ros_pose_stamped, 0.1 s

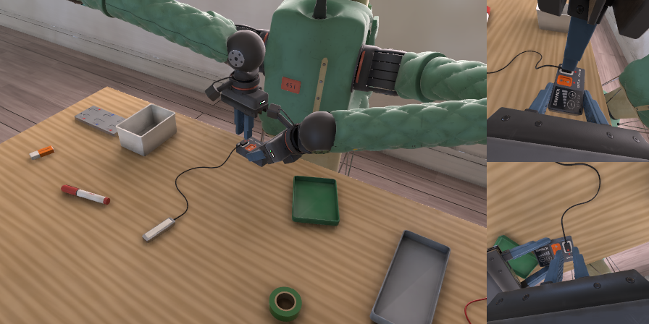R 506 -68 986, 0 0 -100, -38 -93 0, 18. L 515 -20 944, -29 -71 -64, -93 37 0, 55. Camera 1246 217 1541, -72 -28 -64, -37 93 1
right_pose: {position: {x: 0.5060, y: -0.0680, z: 0.9858}, orientation: {x: -0.981, y: 0.193, z: -0.002, w: 0.001}}
right_gripper: {position: 0.0180}
left_pose: {position: {x: 0.5148, y: -0.0202, z: 0.9444}, orientation: {x: 0.509, y: -0.749, z: 0.236, w: 0.351}}
left_gripper: {position: 0.0546}

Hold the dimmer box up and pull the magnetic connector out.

left_pose: {position: {x: 0.5151, y: -0.0195, z: 0.9461}, orientation: {x: 0.509, y: -0.749, z: 0.237, w: 0.351}}
left_gripper: {position: 0.0446}
